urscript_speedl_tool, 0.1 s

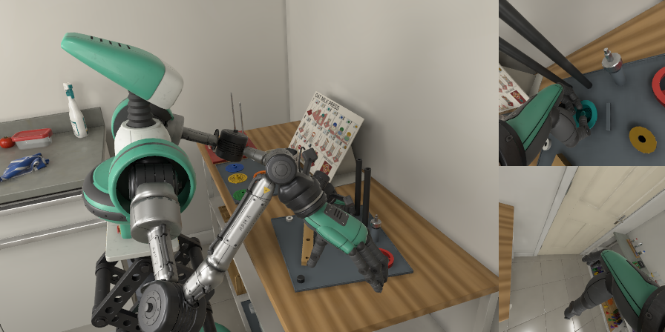R 126 490 558, -1 100 0, 92 1 -40, 96, tips 15 -12 123, 21 106 124, 4 106 125, -13 107 122, -28 104 102. L 240 795 1109, -1 100 -1, -77 -1 -64, 6, tips 18 -32 106, 18 -62 108, 6 -43 74, -10 -40 66, -22 -39 60. Base. Camera 816, -4 44 90, 100 8 0

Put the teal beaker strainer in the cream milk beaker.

speedl(in_tool([0.000, 0.000, 0.000, 0.00, 0.00, 0.00]), a=5) # right
rq_move(0) # right
set_thumb([0.000, 0.000, 0.000]) # right
set_index([0.000, 0.000, 0.000]) # right
set_middle([0.000, 0.000, 0.000]) # right
set_ring([0.000, 0.000, 0.000]) # right
set_little([0.000, 0.000, 0.000]) # right
speedl(in_tool([0.000, 0.000, 0.000, 0.00, 0.00, 0.00]), a=5) # left
rq_move(240) # left
set_thumb([0.000, 0.000, 0.000]) # left
set_index([0.000, 0.000, 0.000]) # left
set_middle([0.000, 0.000, 0.000]) # left
set_ring([0.000, 0.000, 0.000]) # left
set_little([0.000, 0.000, 0.000]) # left
set_base([0.000, 0.000, 0.00])
